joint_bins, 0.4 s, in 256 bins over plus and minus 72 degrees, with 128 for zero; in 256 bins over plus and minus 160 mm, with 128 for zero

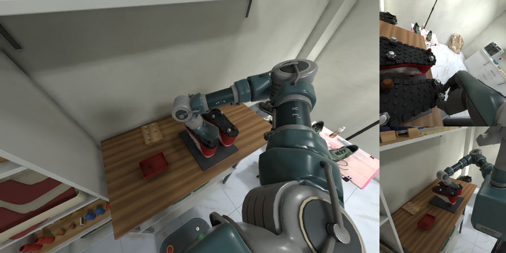R joints 102 57 -118 120 -86 108 12, 365 -279 194, 0 -1 -100, -64 -77 1, 5, tips 15 32 125, 15 61 126, 7 44 74, -10 40 66, -22 40 59. Torso joints 720. Base. Head -30 49. Camera 120 -43 678, 57 -33 -76, -50 -87 0

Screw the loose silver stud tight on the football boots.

127 128 129 120 139 126 142 0 129 140 124 130 118 124 128 128 126 128 128 126 129 128 126 129 128 128 128 128 128
